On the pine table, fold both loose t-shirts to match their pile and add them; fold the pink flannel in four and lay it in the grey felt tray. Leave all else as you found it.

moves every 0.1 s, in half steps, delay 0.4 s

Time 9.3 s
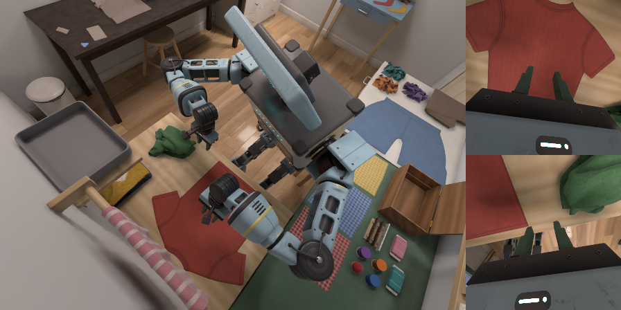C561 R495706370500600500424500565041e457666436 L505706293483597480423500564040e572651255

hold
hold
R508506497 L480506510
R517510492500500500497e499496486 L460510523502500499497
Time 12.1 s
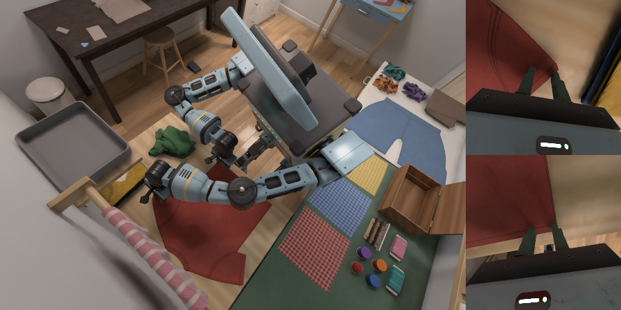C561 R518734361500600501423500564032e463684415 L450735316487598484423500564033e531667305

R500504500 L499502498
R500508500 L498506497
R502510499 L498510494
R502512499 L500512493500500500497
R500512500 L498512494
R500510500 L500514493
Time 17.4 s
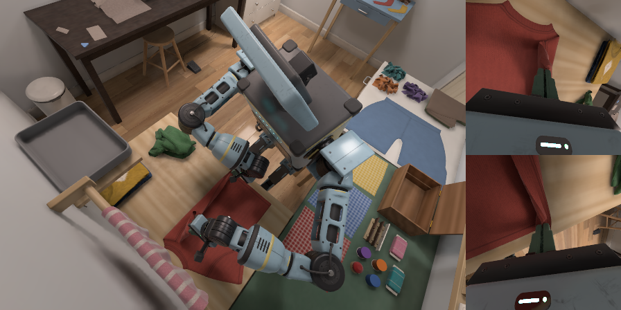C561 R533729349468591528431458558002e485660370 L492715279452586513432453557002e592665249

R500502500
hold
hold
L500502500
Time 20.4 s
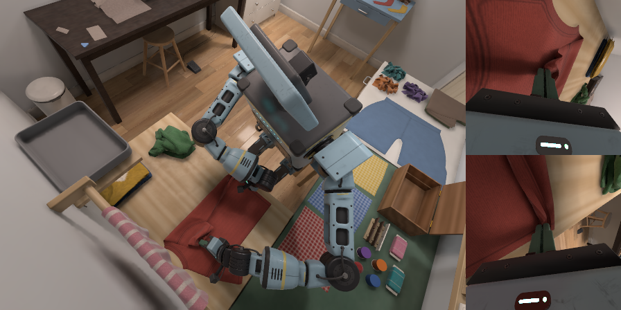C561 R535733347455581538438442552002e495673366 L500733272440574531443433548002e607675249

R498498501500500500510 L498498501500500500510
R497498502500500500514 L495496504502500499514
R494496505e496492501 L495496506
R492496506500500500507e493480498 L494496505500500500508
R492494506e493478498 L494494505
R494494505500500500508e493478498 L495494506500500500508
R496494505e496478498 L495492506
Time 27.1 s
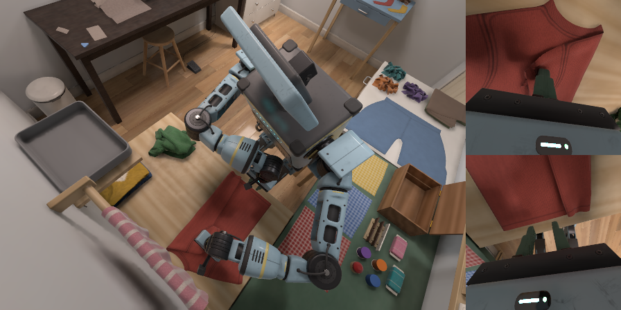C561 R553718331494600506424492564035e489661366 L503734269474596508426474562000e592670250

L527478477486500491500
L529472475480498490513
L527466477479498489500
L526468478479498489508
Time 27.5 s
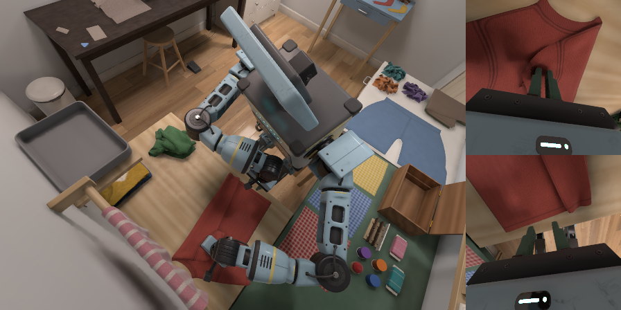C561 R553718331494600506424492564035e489661366 L508733264474596507426476562008e597668248

L521472481480498490500
L516480488486500491500
L508488494
L503496498497500500500
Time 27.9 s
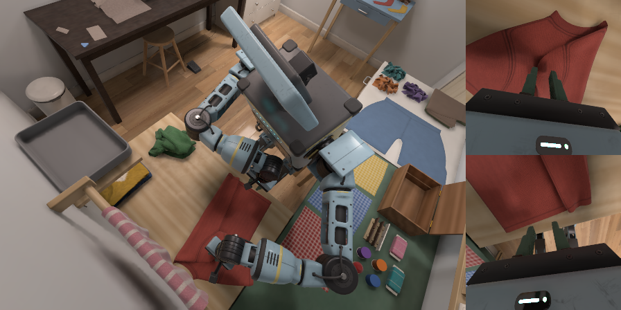C561 R553718331494600506424492564035e489661366 L514727259482598493424491564031e599664247

hold
L500500500
L498500501502500499504
L499504506502504496500
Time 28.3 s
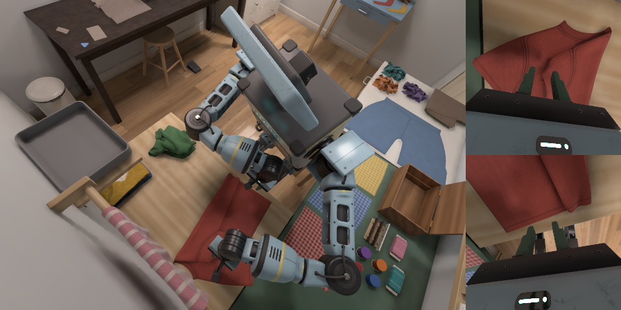C561 R553718331494600506424492564035e489661366 L517723257487598484423500564033e598662247

L500510510502508496505
L500516513504512495500
L499516516505514494504
L498518514505512494500
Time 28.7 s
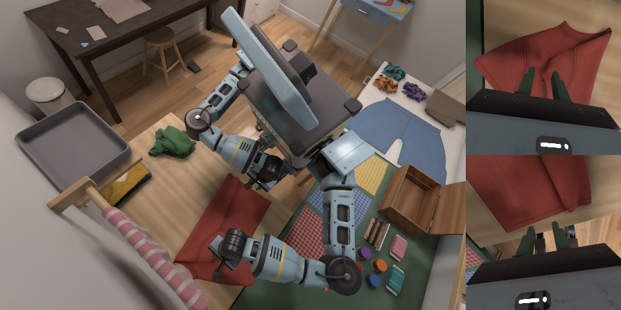C561 R553718331494600506424492564035e489661366 L517723257487598484424500564037e598662247

L498518511504508495500
L499520506
L500520503500502500500
L498522501
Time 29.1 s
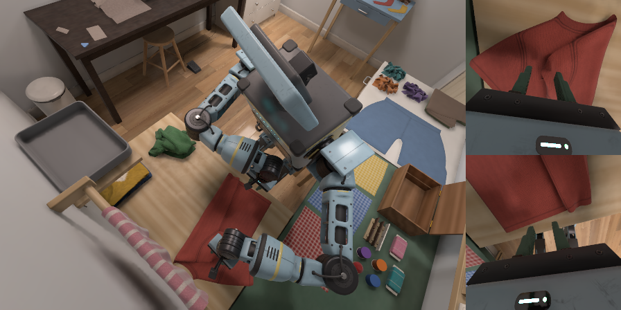C561 R553718331494600506424492564035e489661366 L517726260490599488430501571046e596663248

L498520501
L498516501
L498512501
hold
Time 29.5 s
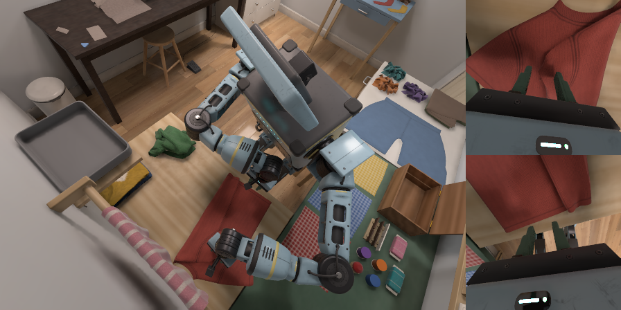C561 R553718331494600506424492564035e489661366 L517731261491599490432502573046e595665248

hold
L500500500500500500493
hold
hold
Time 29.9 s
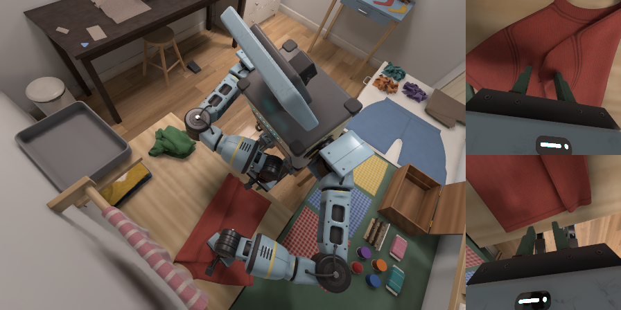C561 R553718331494600506424492564035e489661366 L516734261491599489432502573046e594666248

hold
L500500500500500500492
L498500501
L498500501500500500492
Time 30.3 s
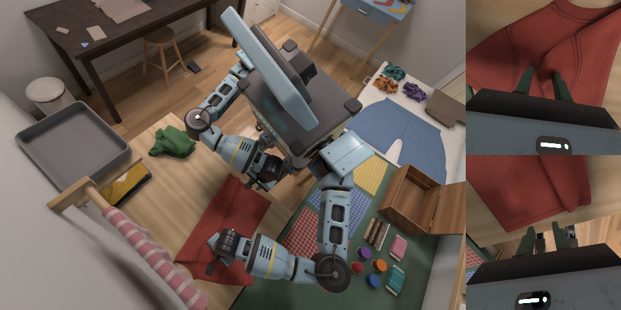C561 R553718331494600506424492564035e489661366 L516734261491599489432502573039e594666248

L498500501
L498500501500500500492
L498500501
L498500501
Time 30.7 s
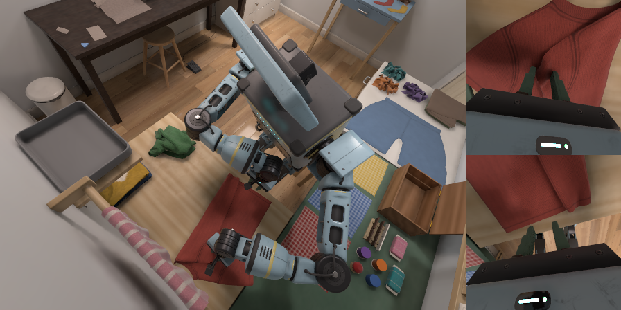C561 R553718331494600506424492564035e489661366 L516734262491599490432502573023e594666249

hold
L498500501500500500494
hold
hold
hold
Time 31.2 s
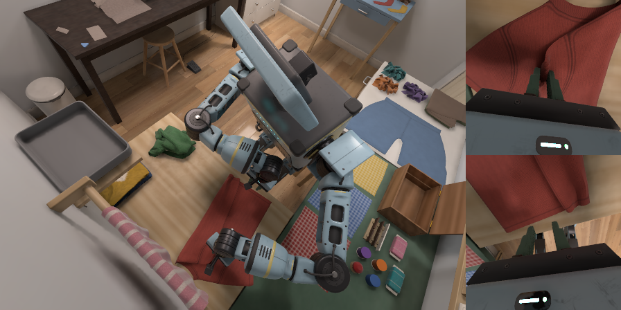C561 R553718331494600506424492564035e489661366 L516734262491599490432501573015e594667249

L500500500500500500495
hold
hold
hold
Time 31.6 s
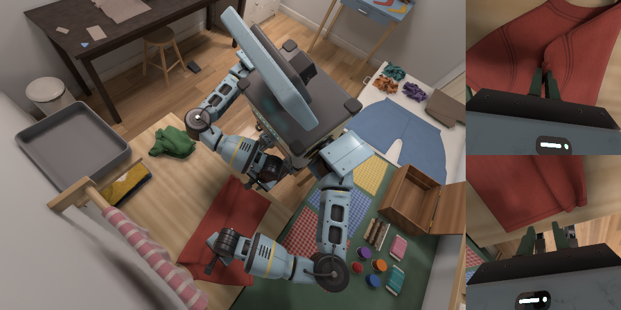C561 R553718331494600506424492564035e489661366 L516734262491599490432501573008e594667249

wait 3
L494490505
L489476508
L482466513e478480501
L479462516
L478458517
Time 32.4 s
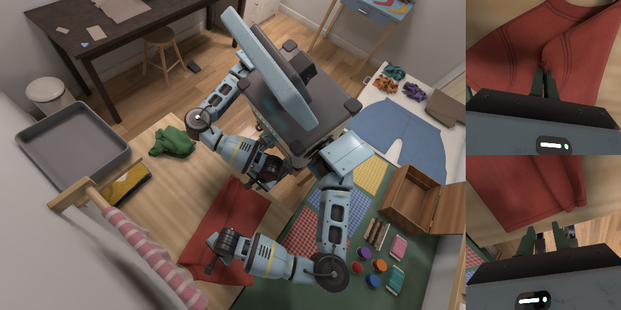C561 R553718331494600506424492564035e489661366 L515733262491599490432501573005e593666249

L475458519
L467456525
L460454530
L454452535
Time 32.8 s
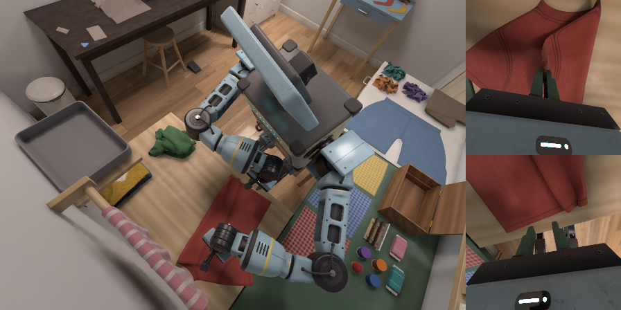C561 R553718331494600506424492564035e489661366 L511725265491599489432502573005e589662249

L447454540
L446460541
L447470540
L451480538
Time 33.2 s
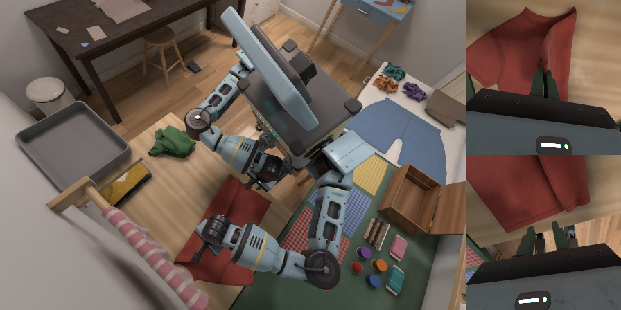C561 R553718331494600506424491564035e489661366 L503715272491599490432502573005e580659251

L453488534
L454492532
L456496531
L464496525
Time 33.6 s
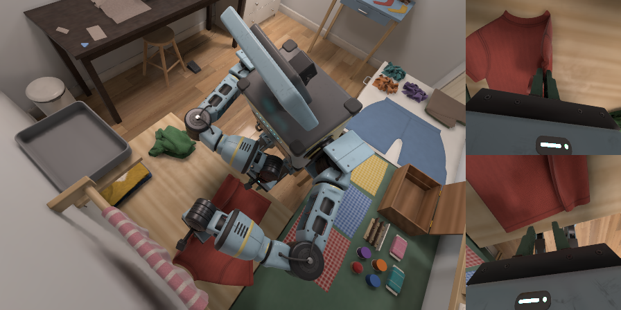C561 R553718331494600506424491564035e489661366 L491709280491599489432502573005e567656257

L472498519
L486498511
L495500504
hold
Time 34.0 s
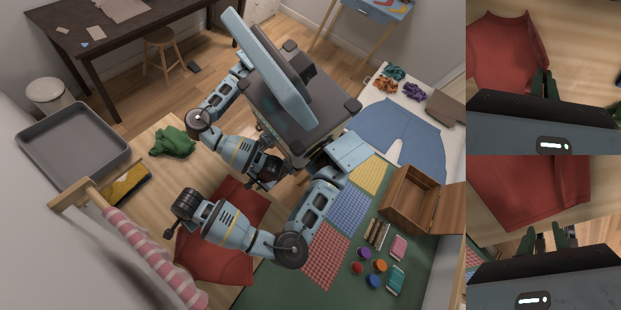C561 R553718331494600506424492564035e489661366 L482707286491599489432502573005e558656263

hold
hold
hold
hold
hold
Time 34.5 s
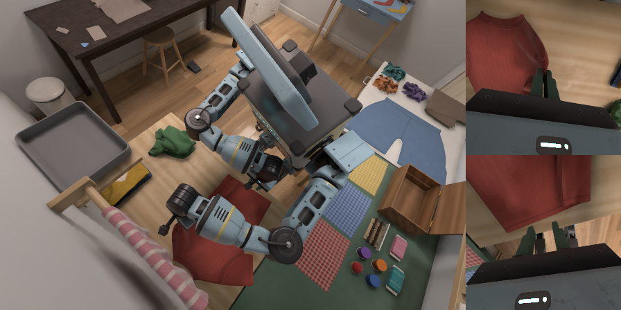C561 R553718331494600506424492564035e489661366 L480707287491599489432502573005e556656265

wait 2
L502500499
L513504490502500503500
L525508481508500507500
L535514471510500510500
L540516467511500512500
L542518466512500513500
L540520467511500514500
L538526471511500514500
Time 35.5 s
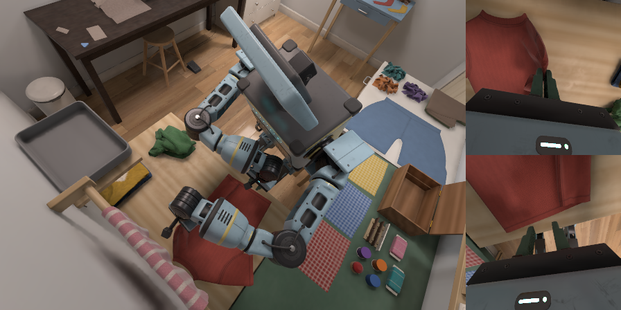C561 R553718331494600506424492564035e489661366 L484708285488599493432497573005e563658260

L533528475512500513500
L529530475514500515500
L527534477514500515500
L527534479512500513500
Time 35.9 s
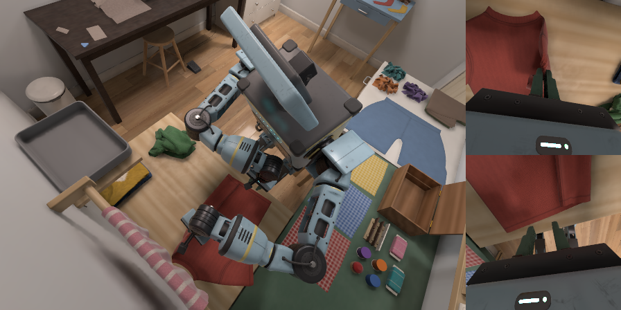C561 R553718331494600505424492564035e489661366 L492713278477597500433484572005e579662252

L524534482511500514500
L519532485511500514500
L516532488511500512500
L513530490510500510500e532508499
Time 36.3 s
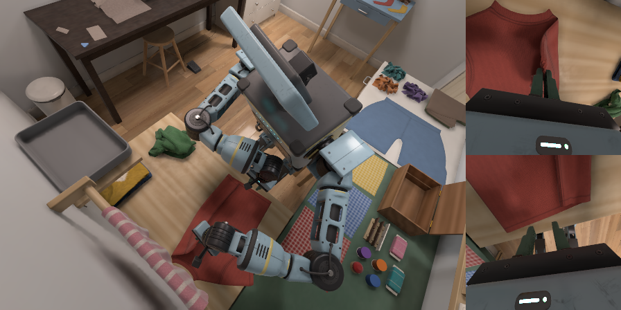C561 R553718331494600505424492564035e489661366 L499720273467594510435470570005e593667249

L511528492508500511500
L510524493507500510500
L506518495505500506500
L502510496502500503500
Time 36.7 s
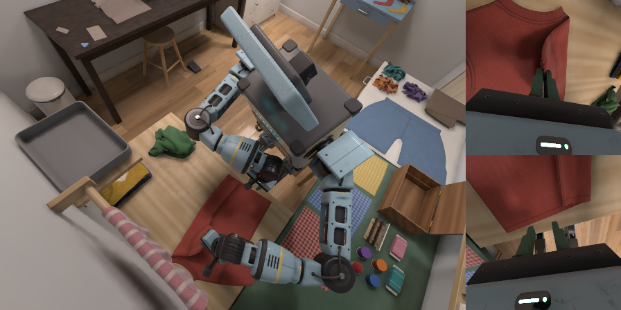C561 R553718331494600506424492564035e489661366 L503726270459590517438459567005e602670248

hold
hold
hold
hold
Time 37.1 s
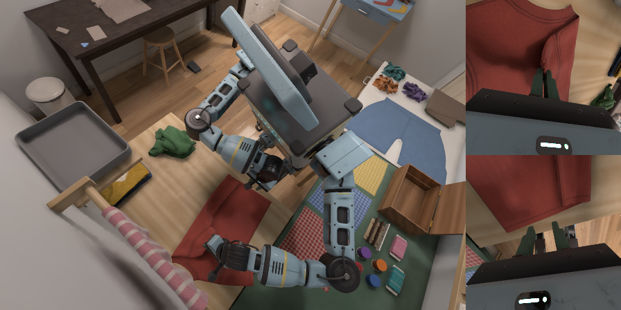C561 R553718331494600506424492564035e489661366 L505731269453586521441452565005e606672249

L503502500504500505500
L504504499506500508500
L509504498506500508500
L506502498506500505510
L501502502504500502504
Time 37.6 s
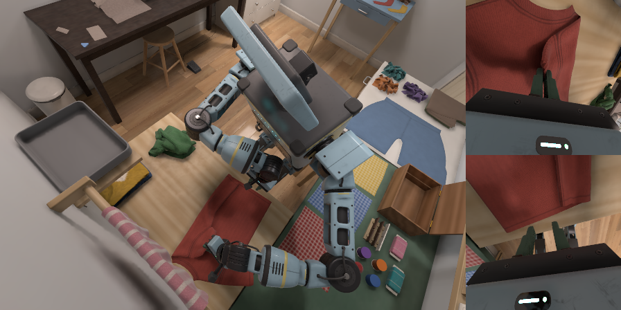C561 R553718331494600506424492564035e490661366 L505731269452585522442451565005e606672249

L500500503501500502500
L498498504
L496496505500500500515
L495496506
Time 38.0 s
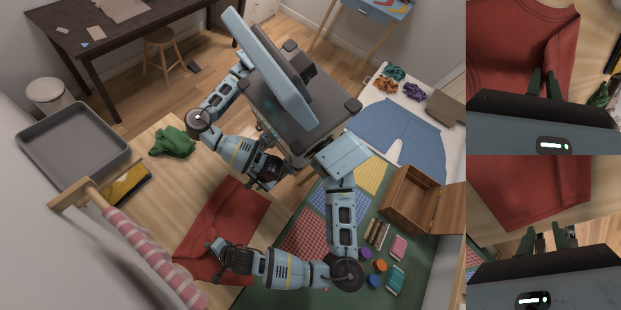C561 R553718331494600506424492564035e490661366 L506732269449582525444446563013e609673249

L495494506500500500523
L495494506
L495492504500500500503
L500490500
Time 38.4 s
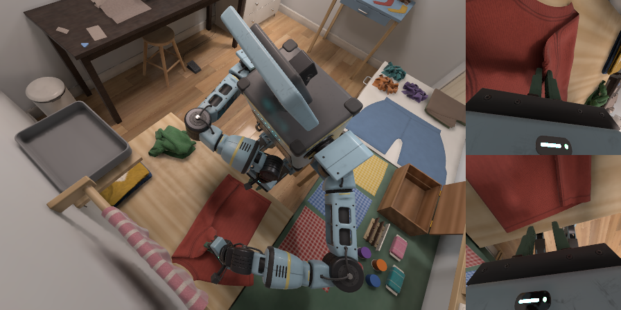C561 R553718331494600506424492564035e489661366 L505731270449582525444446563022e609673249

L505488496
L510484493
L513480488
L518480484
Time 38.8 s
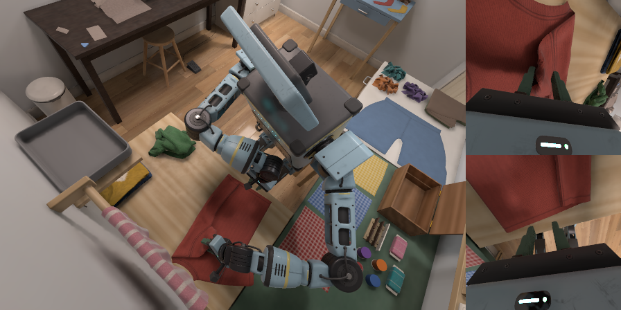C561 R553718331494600506424492564035e489661366 L505730270449582525444446563034e608672249

L519480483
L521482481499500498500
L521486481496498495500
L524488482492494489500
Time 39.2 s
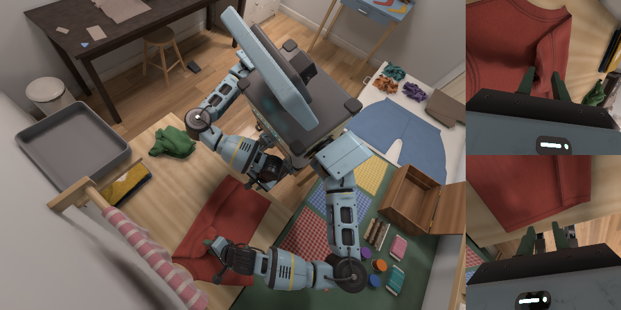C561 R553718331494600506424492564035e489661366 L508726268449582525444446563034e611670248

L525490483486490485497
L526494485483488481500
L527494482482486476500
L525494483481486475500
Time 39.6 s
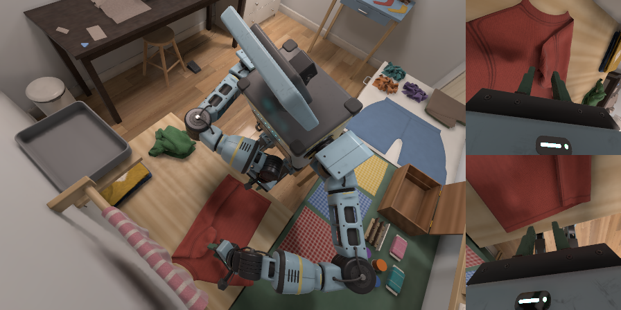C561 R553718331494600506424492564035e489661366 L512722264452585521440450563034e615667248

L525494486478486474500
L523494487478484474500
L522494486479484476500
L519496488481488479500e469486499
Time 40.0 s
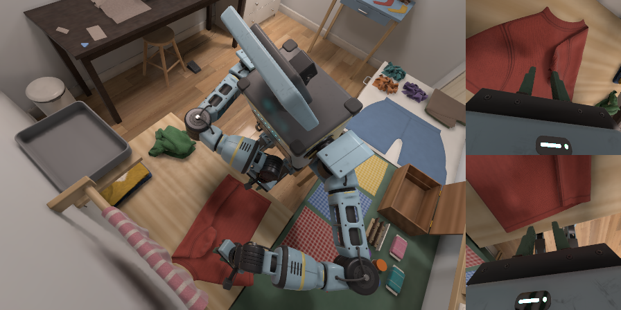C561 R553718331494600506424492564035e489661366 L518721261465593505428469562031e613665247

L516496491485490484500
L509498496493494490500
hold
hold
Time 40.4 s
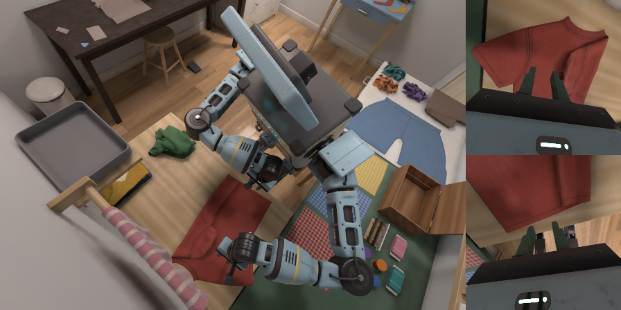C561 R553718331494600506424492564035e489661366 L523720258482598488418492556031e607663247

hold
hold
B500501500
B499502500
B498503500
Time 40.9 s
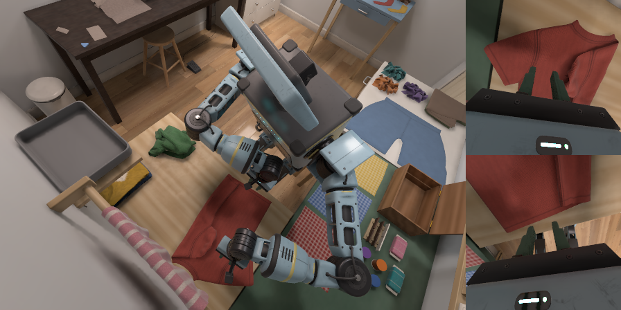C561 R553718331494600506424492564035e489661366 L524720257487598484416497554031e605662247

B498505500
B498506500
B497507500
B496507500
B496508500
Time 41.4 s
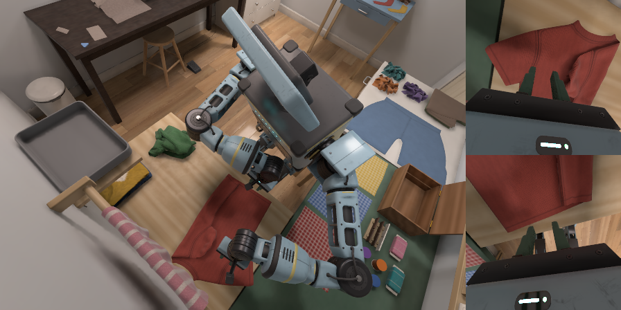C561 R554718331494600505424492564035e491661365 L525720257487598484416497554031e606662246

B496508500
B496509500
B496510500
B496510500
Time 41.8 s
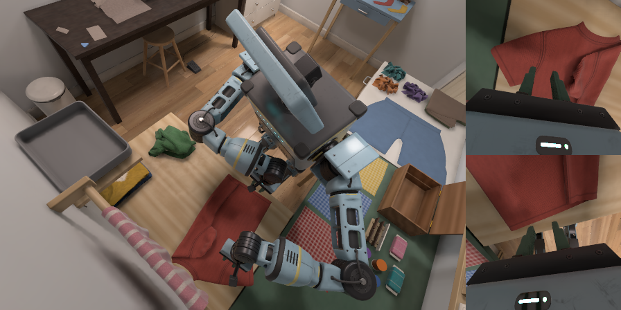C561 R557718329494600505424492564035e494661364 L528720255487598484416497554031e609662244

B496509500
B495509500
B495509500
B496509500
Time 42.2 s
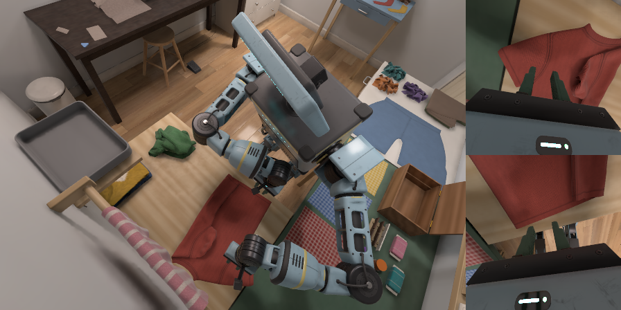C561 R561718326494600506424492564035e497661361 L532720252487598484416497554031e613662242

B497508500
B497508500
B497507500
B497506500
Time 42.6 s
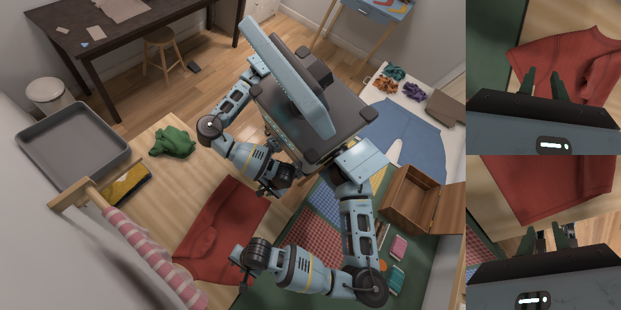C561 R565718324494600506424492564035e501661359 L536720250487598484416497554031e617662240

B498504500
B498503500
B499502500
B499502500
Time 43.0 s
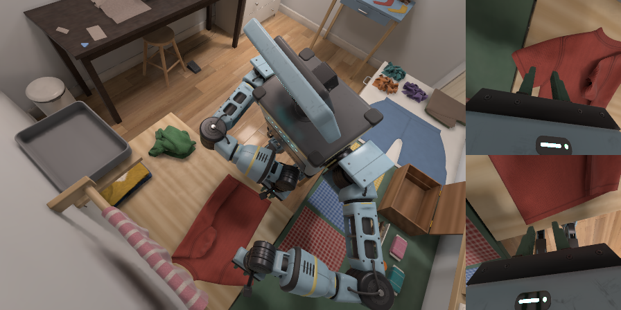C561 R568718322494600506424491564035e504661357 L539720248487598484416497554031e620662238

hold
hold
hold
hold
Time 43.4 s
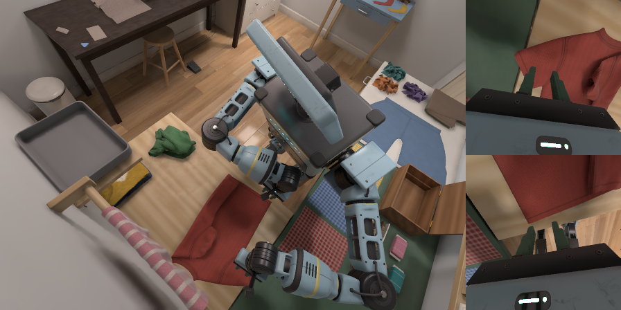C561 R569718322494600506424492564035e505661357 L540720248487598484416497554031e621662237

hold
hold
hold
hold
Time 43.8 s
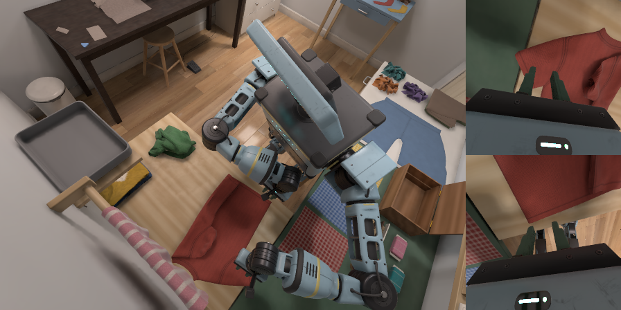C561 R569718322494600506424492564035e505661357 L540720248487598484416497554031e621662237

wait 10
R503508498499498498500 L503506498
R504516495498496497500 L508514497497500500497
R507524492498494497500 L512522496
R508528491498492497497 L514526495497500500500
R510530490496490495500 L515528493497500500500
R507532490496490495500 L515530493496498501500
R507532490496492495500 L514530495
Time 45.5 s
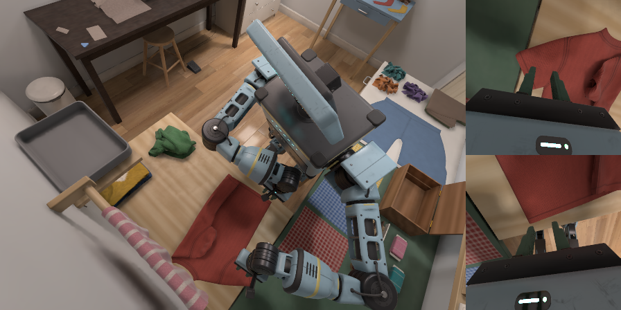C561 R569720321495600504422493563035e505662357 L541722248487598483416498555031e622663237

R507530490496494495500 L512528496497500500500
R505528494498494497500 L509524496
R504524495498496497500 L506522498
R502520499 L503518498498500501500
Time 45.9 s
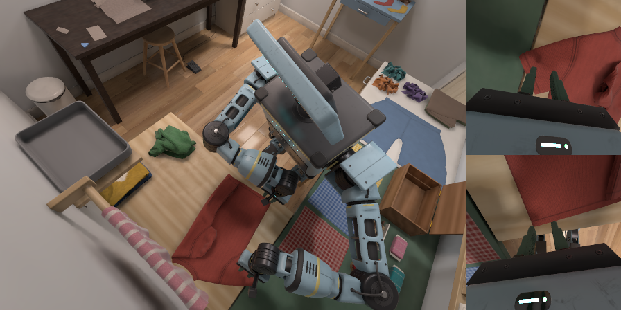C561 R571727319498600502418497557032e506666357 L544728246487597481416499554028e625665237

R500518500 L502514499
R500514500 L500512500
R500512500 L500512500
R500510500 L500510500
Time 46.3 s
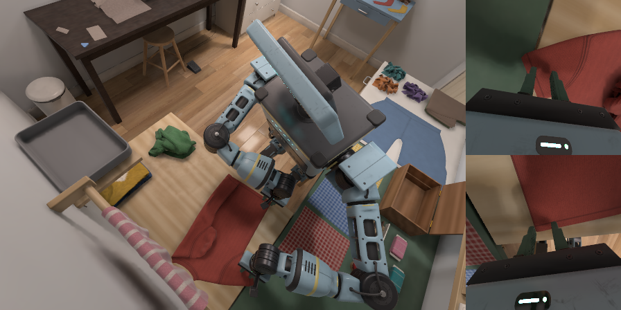C561 R573733318500600500416500554032e507669357 L546733246487597480416500554028e626666238

R500508500 L500506500500500500497
R500506500 L500504500500500500509
hold
hold
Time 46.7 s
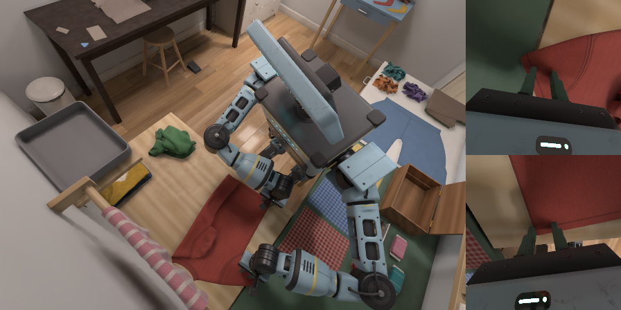C561 R572736318500600500416500554032e507670358 L546736246487597480416500554028e626667238

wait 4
R498504501500500500494 L500504500502500499495
R497504502500500500490 L498506501502500499490
R494506502 L497504502500500500500
R494506502500500500493 L495504504500500500496
R492504503 L492506503
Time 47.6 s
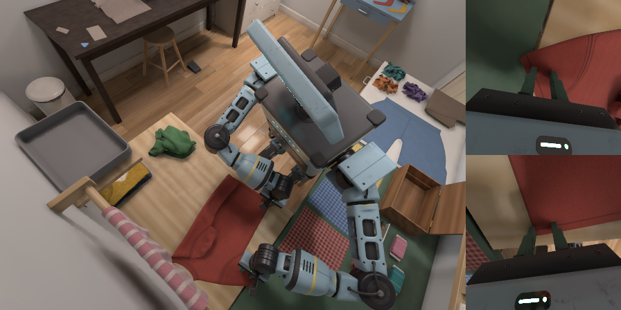C561 R572736318500600500416500554032e507670358 L546736246487597479416500554027e626667238

R494506505500500500495 L492506503500500500496
R492506506 L494506505
R492506506500500500497 L495506504500500500497
R492506503 L495506504
